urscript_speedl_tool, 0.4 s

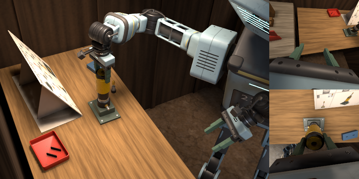R -99 867 1010, 0 100 0, -64 0 77, 59. L 297 852 678, -70 70 -12, -16 1 99, 68. Base. Camera 1078, 3 68 73, 100 -4 0

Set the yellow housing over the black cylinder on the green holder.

speedl(in_tool([0.001, 0.000, 0.087, 0.00, 0.00, 0.00]), a=5) # right
rq_move(141) # right
speedl(in_tool([0.000, 0.000, 0.000, 0.00, 0.00, 0.00]), a=5) # left
rq_move(97) # left
set_base([0.000, 0.000, 0.000])
